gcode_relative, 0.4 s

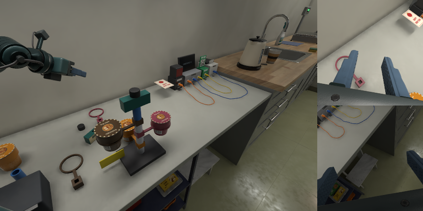R 473 -351 1202, 82 7 -57, 8 -100 0, 110. L 554 454 1126, 82 -5 -57, -5 -100 2, 38. Base. Head 14 34. Camera 115 22 1341, 80 20 -57, 25 -97 0

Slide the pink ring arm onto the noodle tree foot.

T2 G91 G1 X16.4 Y-5.4 Z-58.8 A0.0 B-0.6 C-23.5 S38.4
